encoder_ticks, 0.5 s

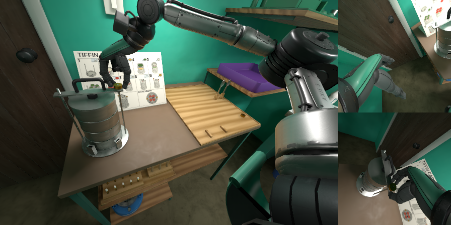R joints 135 54 -106 104 107 -60 8, 541 -139 249, 0 0 -100, 75 66 0, 29, tips 15 25 124, 24 69 126, 6 69 126, -10 41 64, -21 38 57. L joints 82 62 -32 125 73 -106 47, 459 244 282, 0 0 -100, -100 0 0, 96, tips 15 12 123, 21 -106 124, 4 -106 125, -13 -107 122, -28 -104 102. Torso joints 183. Base. Head -35 29. Camera 164 -53 438, 60 -50 -63, -56 -82 12
3582,2665,846,3226,3263,1364,2134,29,15,25,124,24,69,126,6,69,126,-10,41,64,-21,38,57,2977,2758,1688,3468,2882,837,2587,96,15,12,123,21,-106,124,4,-106,125,-13,-107,122,-28,-104,102,183,0,0,2048,1648,2383

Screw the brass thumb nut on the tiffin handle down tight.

3572,2665,853,3215,3281,1361,2102,24,15,29,124,24,64,126,6,64,126,-10,40,66,-21,39,59,2977,2758,1688,3468,2882,837,2587,96,15,12,123,21,-106,124,4,-106,125,-13,-107,122,-28,-104,102,183,0,0,2048,1650,2382
